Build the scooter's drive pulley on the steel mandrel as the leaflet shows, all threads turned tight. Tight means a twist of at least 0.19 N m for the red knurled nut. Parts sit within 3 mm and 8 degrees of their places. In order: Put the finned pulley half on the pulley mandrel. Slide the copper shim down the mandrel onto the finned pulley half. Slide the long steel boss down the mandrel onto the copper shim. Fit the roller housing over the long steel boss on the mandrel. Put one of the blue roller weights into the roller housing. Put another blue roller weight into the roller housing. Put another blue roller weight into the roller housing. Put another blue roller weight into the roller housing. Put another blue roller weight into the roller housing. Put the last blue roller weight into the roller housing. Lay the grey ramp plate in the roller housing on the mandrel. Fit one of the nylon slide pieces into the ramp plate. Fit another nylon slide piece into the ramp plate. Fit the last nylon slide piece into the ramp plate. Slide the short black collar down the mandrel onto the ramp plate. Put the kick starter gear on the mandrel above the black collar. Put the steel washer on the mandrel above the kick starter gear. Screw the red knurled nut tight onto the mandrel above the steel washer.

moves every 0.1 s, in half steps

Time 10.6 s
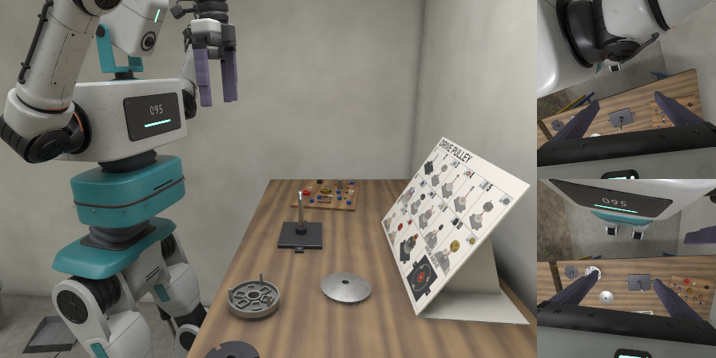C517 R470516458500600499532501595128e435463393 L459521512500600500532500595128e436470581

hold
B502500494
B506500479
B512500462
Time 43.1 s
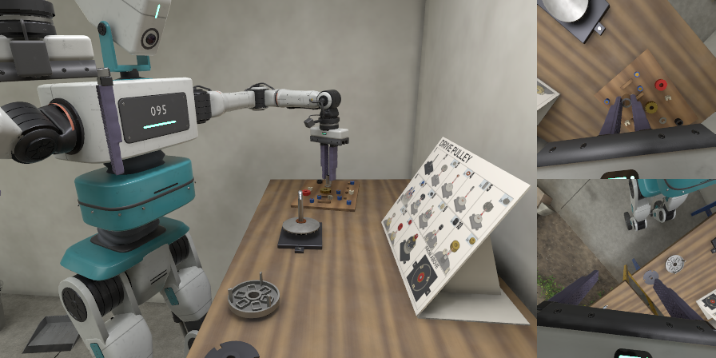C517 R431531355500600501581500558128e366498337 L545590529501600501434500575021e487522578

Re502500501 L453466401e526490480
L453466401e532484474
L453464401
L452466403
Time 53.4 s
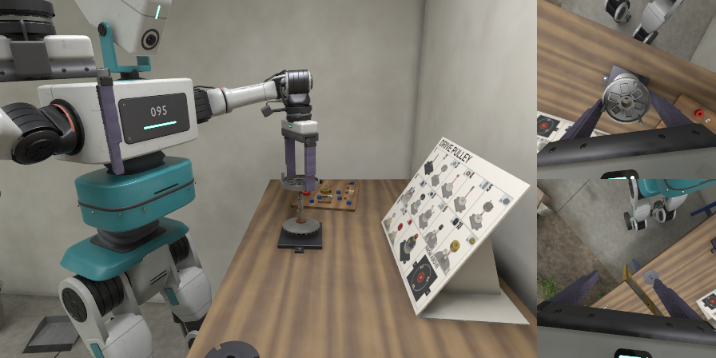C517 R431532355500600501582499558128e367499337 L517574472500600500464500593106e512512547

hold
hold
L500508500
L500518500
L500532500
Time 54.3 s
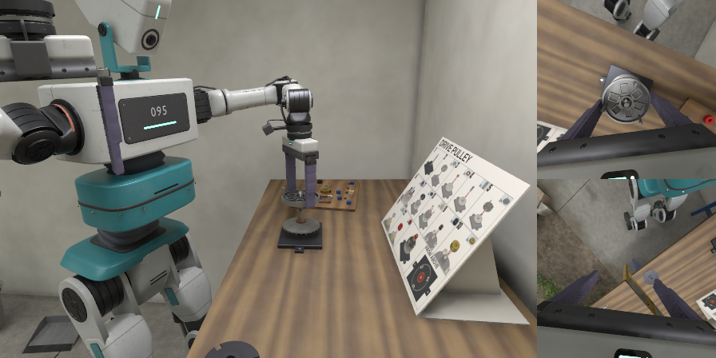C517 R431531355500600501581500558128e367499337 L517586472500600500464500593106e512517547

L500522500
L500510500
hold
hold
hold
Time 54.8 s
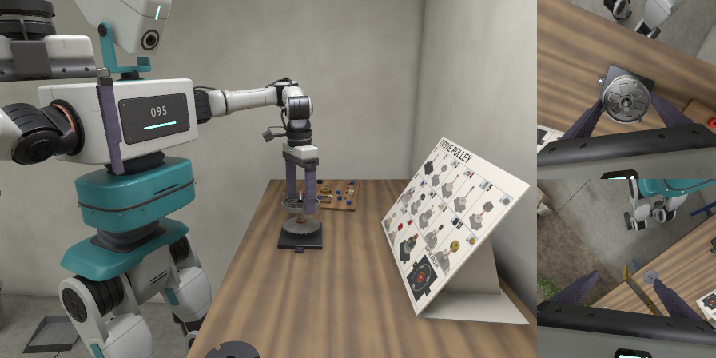C517 R431531355500600501581500558128e367499337 L517590472500600500464500593106e512518547

hold
L500500500
L500504500
L500506500
L500506500
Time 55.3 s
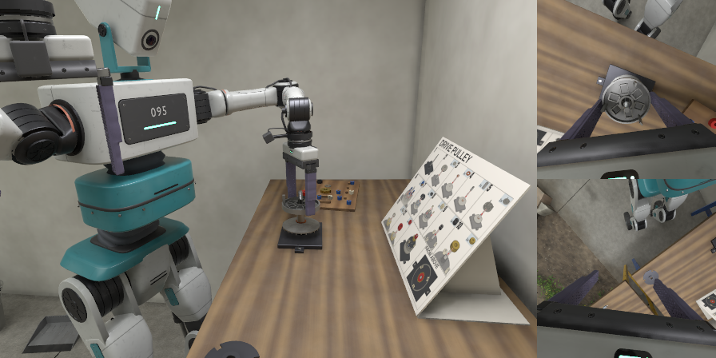C517 R431531355500600501581500558128e367499337 L517591472500600500464500593106e512518547

L498506499
L498506499
L500504500
hold
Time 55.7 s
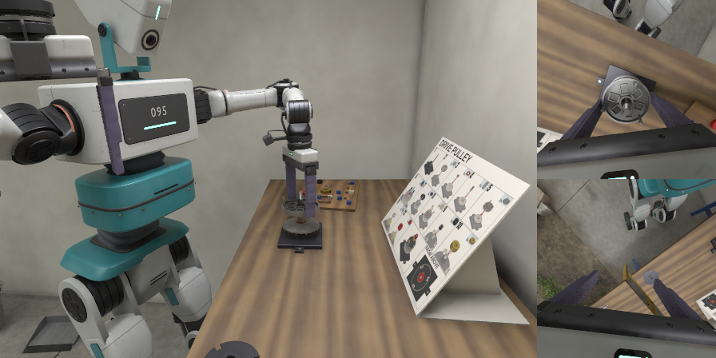C517 R431531355500600501581500558128e367499337 L517593472500600500464500593106e512519546

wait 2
L500504500
L500512500
L499520502
L499522502
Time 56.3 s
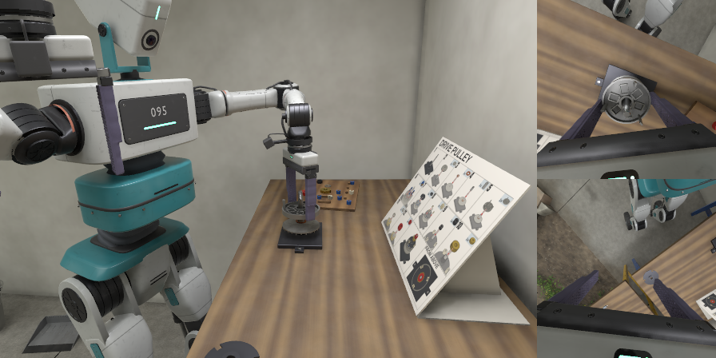C517 R431531355500600501581500558128e367499337 L517595472500600500464500593106e513520546

L500520500
L501516498500500500510
L500508500
hold
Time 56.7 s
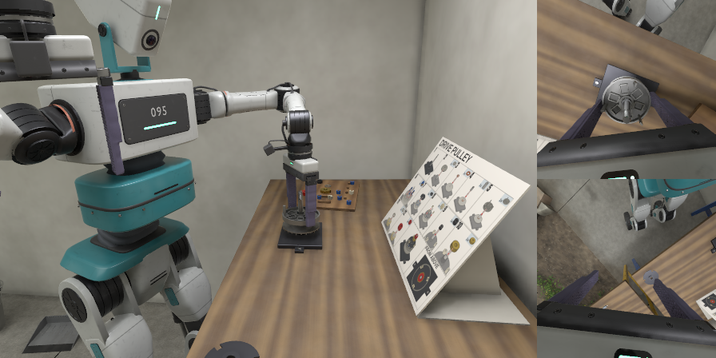C517 R431531355500600501581500558128e367499337 L517599472500600500464500593106e513521546

hold
hold
hold
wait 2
L500488500
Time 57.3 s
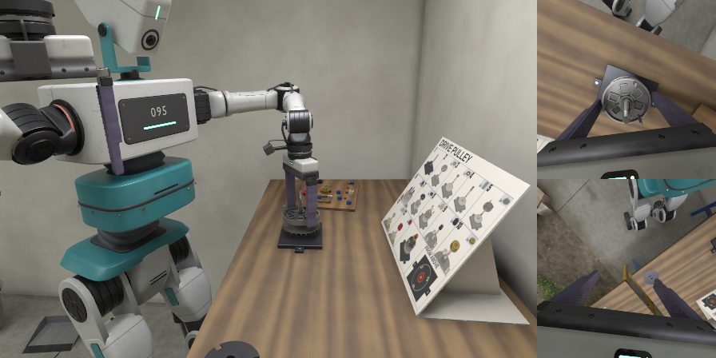C517 R431531355500600501581500558128e367499337 L517599472500600500464500593116e513521546

L500472500
L502446501
L507430508501500498500
L532452537504504488500
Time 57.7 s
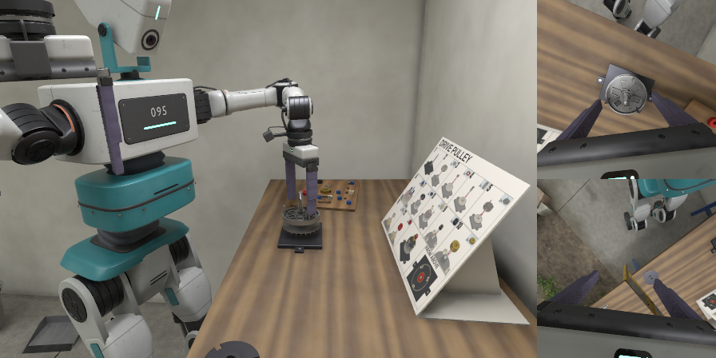C517 R431531355500600501581500558128e367499337 L518588473501600500464500593116e512517547

L558488566507506481460
L570510582509508478460e470500554
L574518584508508475460
L575520582508508475500
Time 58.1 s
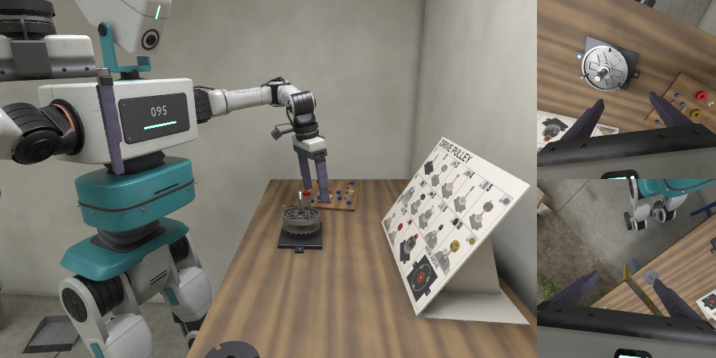C517 R431531355500600501581500558128e367499337 L530588487515599505469500595105e505518559

L574520584508508475460
L574520584507508474460
L572520583507508474468
L572520583508508472500
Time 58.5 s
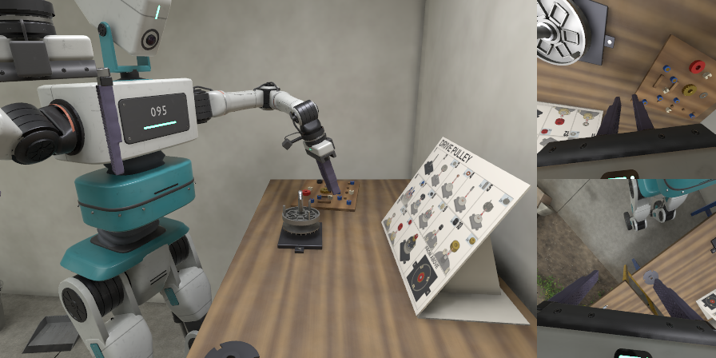C517 R431531355500600501581499558128e367499337 L549593508536593509476500597025e496521571

L571522580507506474500
L560528567505506478500
L546534551504504484500
L524534528503502490500
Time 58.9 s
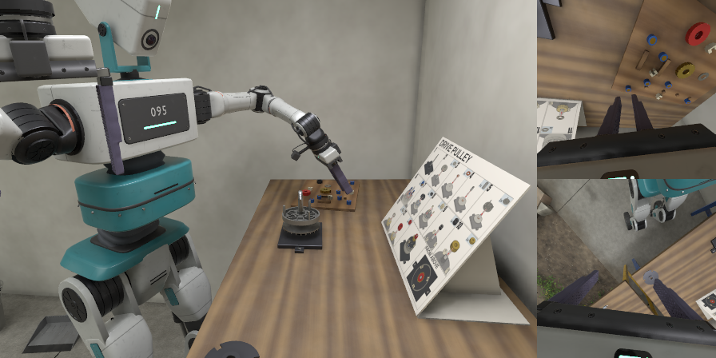C517 R431531355500600501581499558128e367499337 L562599523551586510480500598025e488524577

L507528508
L500516500
hold
hold
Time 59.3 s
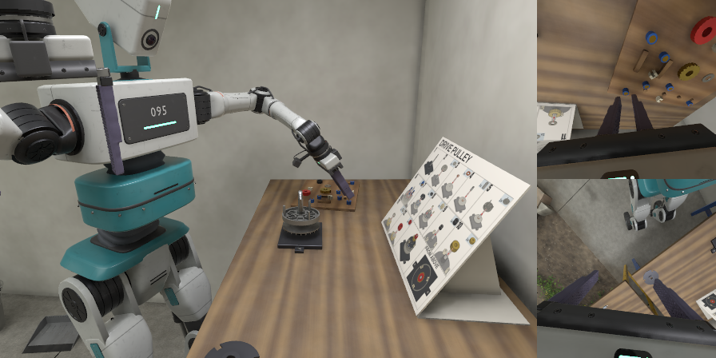C517 R431531355500600501581500558128e367499337 L563603524552585511480500598025e488524577

hold
L500506500
L500514500
L500520500
L498524499
